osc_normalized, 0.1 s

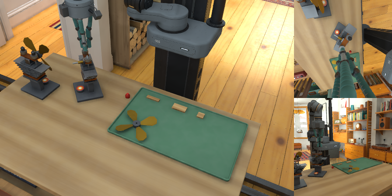R 433 -210 253, -1 1 -100, -86 -51 0, 14. Base. Camera 1233 449 899, -67 -32 -67, -45 89 3

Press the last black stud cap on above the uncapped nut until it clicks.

[0.000, -0.002, 0.001, 0.000, 0.000, 0.000, 0.88, 0.000, 0.000, 0.000]
